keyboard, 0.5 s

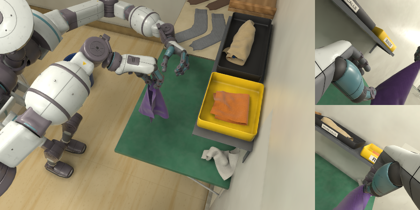R -21 754 618, 35 93 5, 93 -35 -12, 0, tips 19 48 154, 26 62 154, 6 63 155. L 52 917 823, -37 20 -91, -88 25 41, 45, tips 21 -25 153, 30 -91 154, 6 -90 154. Base. Camera 1918, -1 83 56, 100 1 0

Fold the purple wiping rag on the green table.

-
